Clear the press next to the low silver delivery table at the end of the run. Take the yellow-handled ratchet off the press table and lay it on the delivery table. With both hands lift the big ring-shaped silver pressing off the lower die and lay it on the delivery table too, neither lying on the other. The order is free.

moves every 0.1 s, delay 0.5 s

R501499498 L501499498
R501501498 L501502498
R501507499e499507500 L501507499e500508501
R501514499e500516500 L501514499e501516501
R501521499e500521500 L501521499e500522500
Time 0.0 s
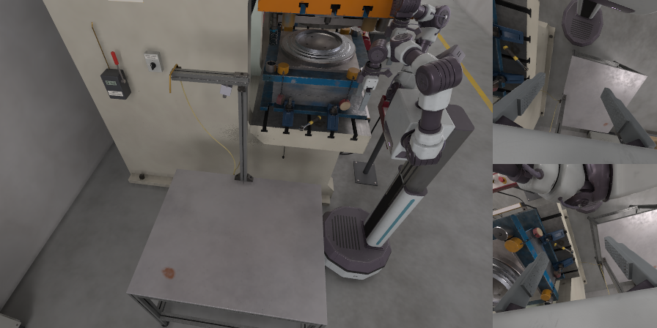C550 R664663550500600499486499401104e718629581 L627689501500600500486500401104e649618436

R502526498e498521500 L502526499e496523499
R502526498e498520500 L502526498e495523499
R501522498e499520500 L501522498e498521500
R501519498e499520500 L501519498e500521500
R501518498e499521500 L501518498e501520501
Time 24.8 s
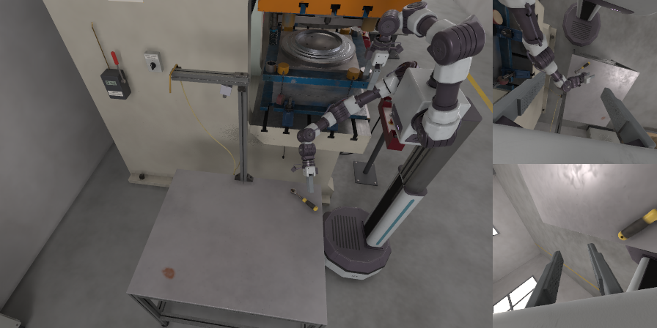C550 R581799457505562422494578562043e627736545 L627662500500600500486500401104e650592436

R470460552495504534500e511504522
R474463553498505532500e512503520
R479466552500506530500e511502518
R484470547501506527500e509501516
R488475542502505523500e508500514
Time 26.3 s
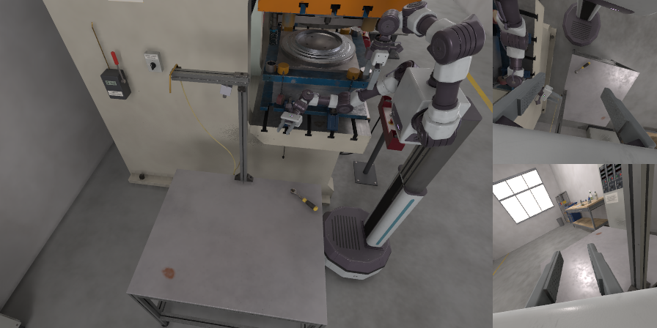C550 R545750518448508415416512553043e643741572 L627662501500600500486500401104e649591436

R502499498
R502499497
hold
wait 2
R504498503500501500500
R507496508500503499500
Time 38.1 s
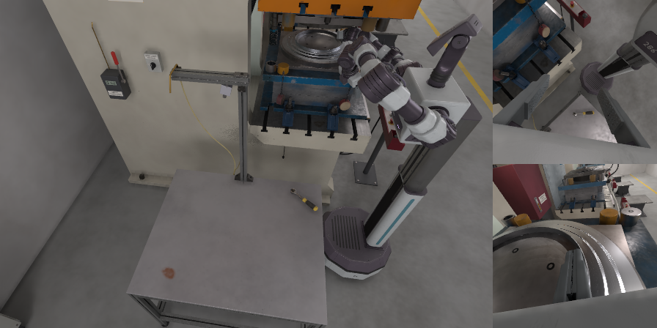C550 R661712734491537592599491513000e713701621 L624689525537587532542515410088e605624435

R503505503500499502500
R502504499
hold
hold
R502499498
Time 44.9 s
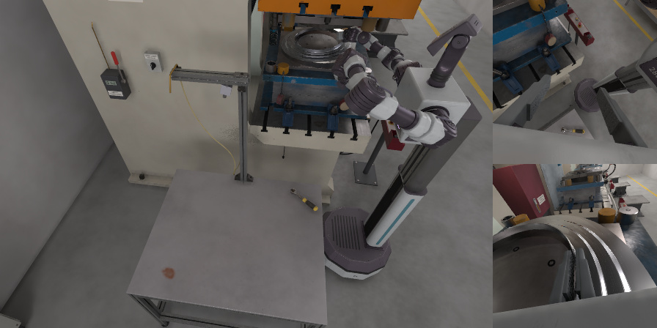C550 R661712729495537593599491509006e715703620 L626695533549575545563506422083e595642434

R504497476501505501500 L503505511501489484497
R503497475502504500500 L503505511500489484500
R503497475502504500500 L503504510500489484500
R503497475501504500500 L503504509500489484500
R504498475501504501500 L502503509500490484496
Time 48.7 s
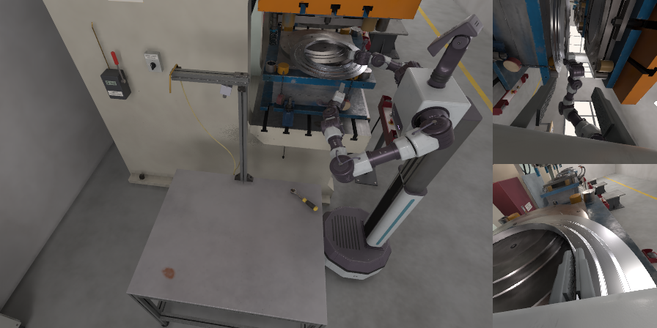C550 R674720680507533594600502491006e741714602 L623709558537495593515402488063e601722429

R501497498500499501500
hold
hold
hold
R501500497499500501527 L501499498
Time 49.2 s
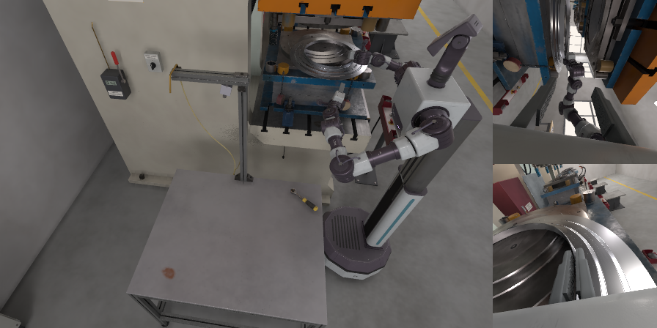C550 R675720681507533594600502492006e741713602 L623709558537495593515402488063e601722428

hold
hold
R501501499
hold
hold
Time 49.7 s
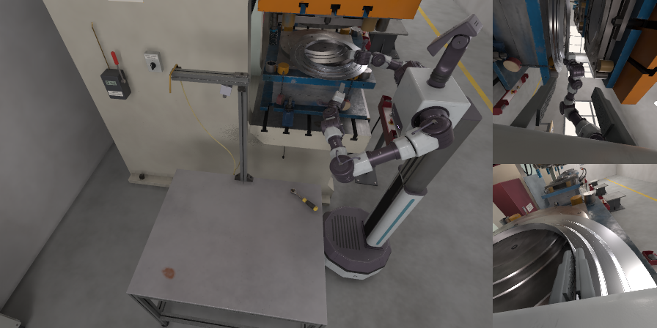C550 R675719681507532594600502492007e742712603 L623709558537495593515402488063e601722428

hold
hold
hold
R502497499501501499500
R502495499502501499500
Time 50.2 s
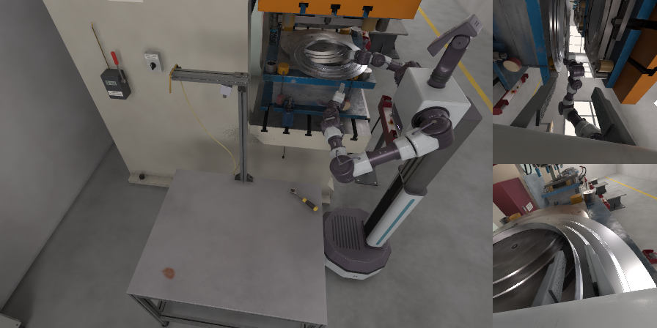C550 R674720681507533594600503492033e741714602 L623709558537495593515402488063e601722429

R501491501502499499500
R500488504501497500500
R499488508500493500500
R498489512500489499500
R497491517501486499500
R495493520501484499500e462547485
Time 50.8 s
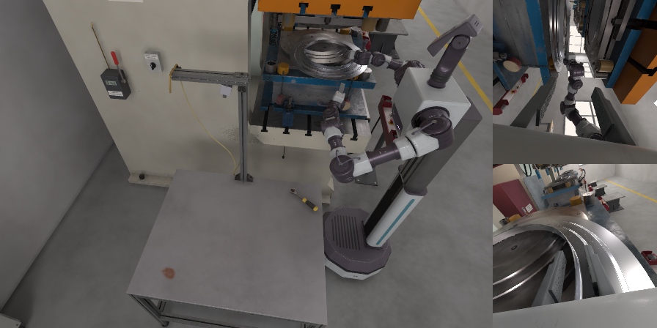C550 R675718681507531595600501492033e742710603 L623709558537495593515402488063e601722429

R492495520501482499500
R490497520500482499500
R489497520500482499500 L502499499500500500500
R489497519500482500500
R487496518500482500500
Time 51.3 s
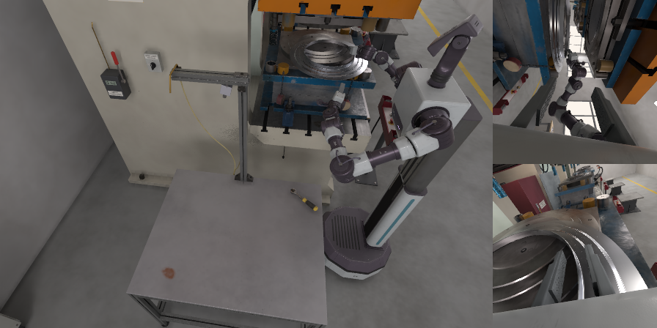C550 R673714689488531594599500512033e730733595 L623709558537495593515402488063e601722429

R485496517500483499500 L501499498
R482497516501483499500
R481497516501482499500e493478519
R481497515501482499500e491474521
R481496513500483499500e490470522
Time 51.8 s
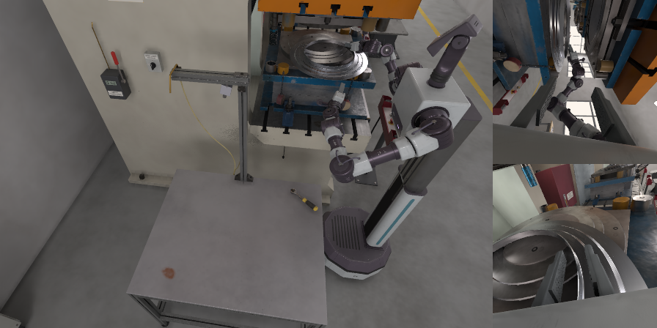C550 R666713701458532585590498544033e727729600 L623709558537495593515402489063e601722429

R482497510500485499500
R484497508500487499500
R490498505501491499500
R494498501501494499500
R498498499
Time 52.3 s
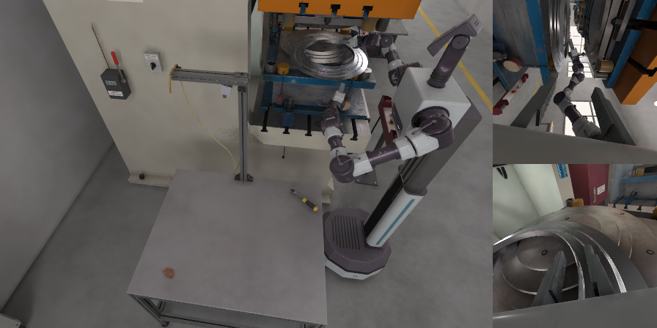C550 R655713710434532568571496570033e724717610 L623709558537495593515402489063e601722428

R500497499500499500500
hold
hold
hold
hold
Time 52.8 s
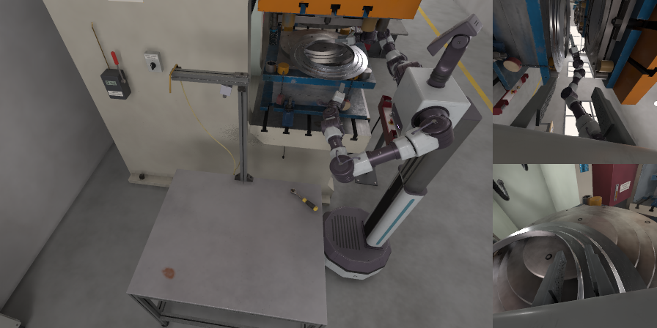C550 R650712713425533557559495581033e721707616 L623709558537495593515402488063e601722428

R501499499
R500499500
hold
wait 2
R502500498
R502502498
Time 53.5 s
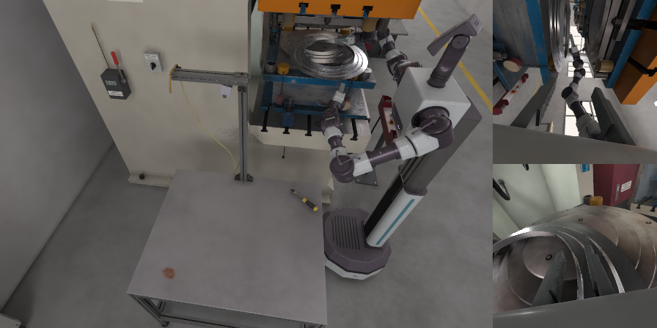C550 R649712713425533557559495581033e720707616 L623709558537495593515402488063e601722428

R501504498
R501504498
R501504498
R501505498
R501505498
R501504498
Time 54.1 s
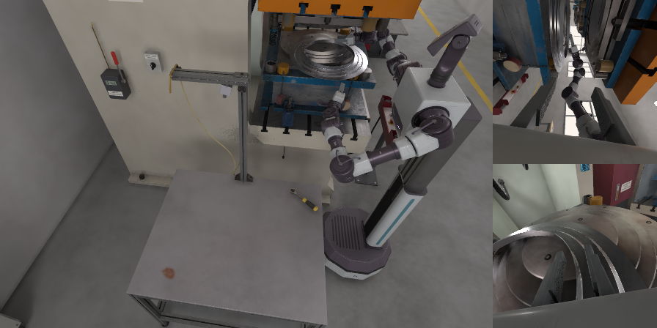C550 R650713713425533557559495581033e720707616 L623709558537495593515402488063e601722428

R501504498
R501505498
R500498498
hold
R500495499
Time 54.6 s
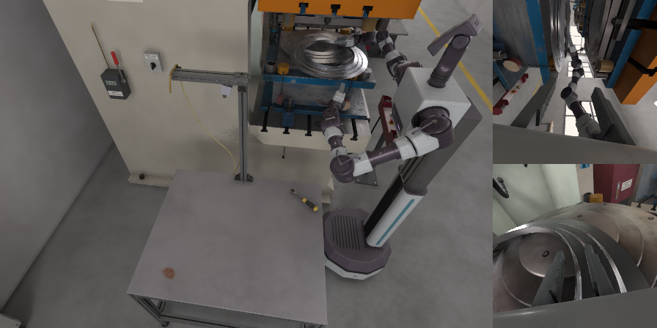C550 R650716713425533557559495581033e721708616 L623709558537495593515402488063e601722428

hold
hold
hold
R501498498500500500467
hold
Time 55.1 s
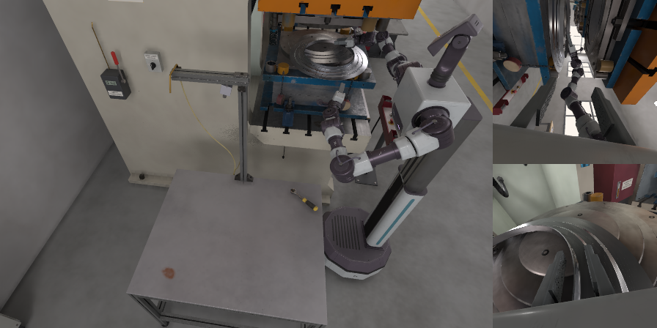C550 R650717713424533557559495581033e721709616 L623709558537495593515402489063e601722428

hold
hold
hold
hold
R501498500
hold
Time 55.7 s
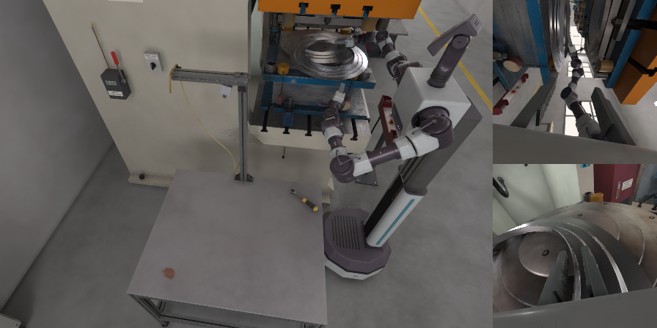C550 R650717713424533557558495581015e721708616 L623709558537495593515402489063e601722428

hold
hold
R501498497 L500501502
R500497494501501500500 L500504505500499499500
R499496490502499499500 L499508511500498498500
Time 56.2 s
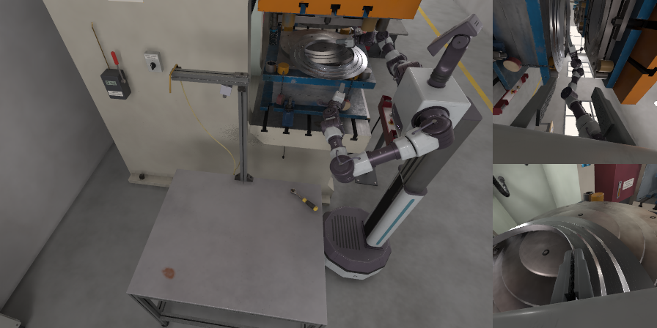C550 R650717713424533556558495581003e721708616 L623709558537495593515402488063e601722428

R498494485503497498500 L498512516501497497500
R497494480503495498500 L497516522501497496500
R496494476503493498500 L496520526501496494500
R495495474503492498500 L495522530501495494500
R494497475502492499500 L495523530501495494500
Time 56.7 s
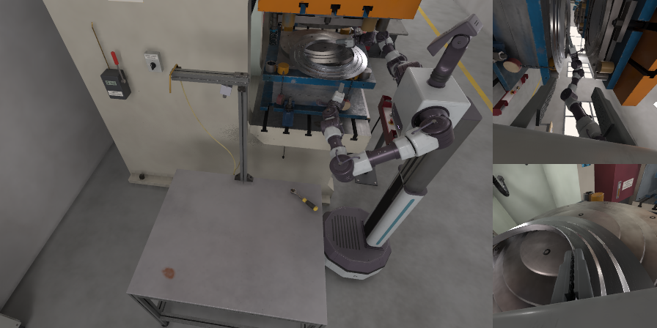C550 R649716712424533556558494581002e722709615 L622711561535494593513402489063e602723431

R492499476500492500500 L495522530501496495500
R491500477499492500500 L495521529501496495500
R490500479500492500500 L496518525500496495500
R491501482500494500500 L497515519500496496500
R493500486500495500500 L497510512500497497500
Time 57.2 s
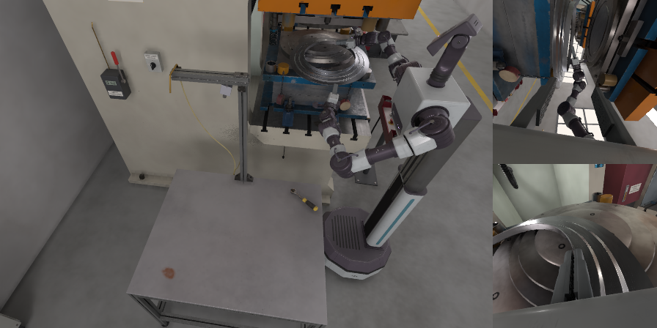C550 R647714702422534552551486585002e725713612 L619722577528489595504401488063e609731444

R496500490 L499506507
R498500493 L499502503
L500500500500499500500
hold
hold
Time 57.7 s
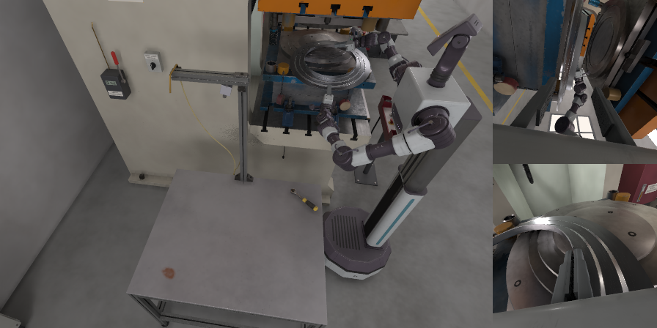C550 R642715693418535545543486589002e726714611 L617731589522487597497401487063e615735456

L500500502
L500501506500500500497
L500501512499500500500
L501501517499500501495
L502500519
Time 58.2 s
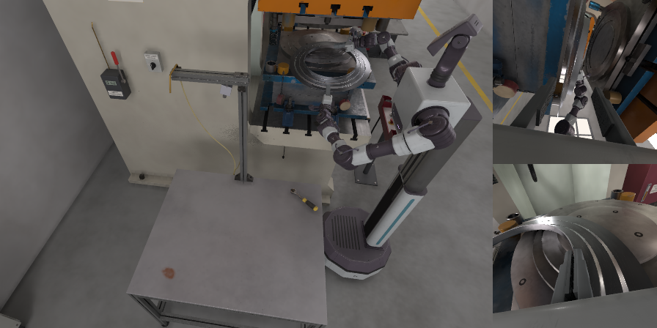C550 R641715692417535543541486590002e725714611 L617732590521486597497401487063e616736458

L504498518
L504497514
L504497509
hold
hold
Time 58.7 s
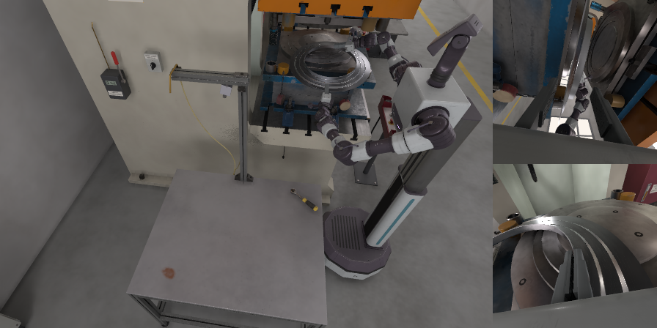C550 R641715692417535543541486590002e725714611 L616733598521487597498401488058e617733466

hold
L501499499500500500460
L501499499500500500460
L501499499500500500460
L501499498500500500460
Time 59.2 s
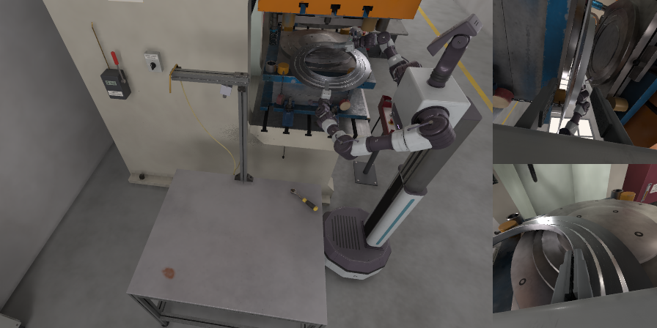C550 R641715692417535543541486590002e725714611 L617732602521487597498401488058e619732470

L502499498500500500460
L502499499500500500467
hold
hold
L501497497
